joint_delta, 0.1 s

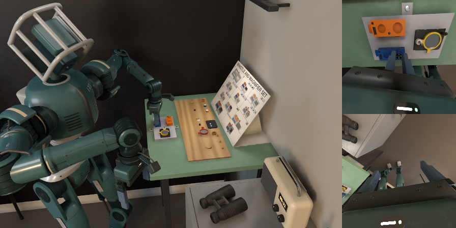R joints 110 43 -97 89 -75 98 -133, 493 -225 259, 0 0 -100, 0 -100 0, 110. L joints 100 114 -120 138 71 -78 43, 215 406 40, 1 1 -100, 28 -96 -1, 18. Torso joints 465. Base. Camera 871 -718 904, -38 75 -54, 90 43 -4

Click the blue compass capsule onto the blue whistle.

R502499501499501502500500 L497502505501507498498482 T499 B500500500
